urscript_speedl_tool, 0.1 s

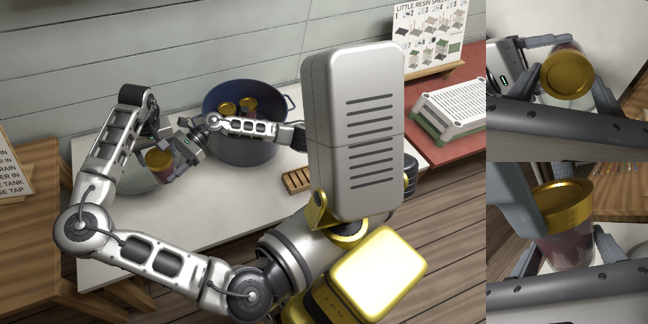R -225 703 474, -69 24 -68, -70 -1 71, 72. L -224 638 474, 0 100 0, -91 0 -41, 72. Base. Camera 931, 1 81 58, 100 -2 0

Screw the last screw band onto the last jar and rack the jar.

speedl(in_tool([0.000, 0.000, 0.000, -0.03, -0.02, -0.02]), a=5) # right
rq_move(33) # right
speedl(in_tool([0.000, 0.000, 0.000, 0.00, 0.00, 0.00]), a=5) # left
rq_move(101) # left
set_base([0.000, 0.000, 0.00])
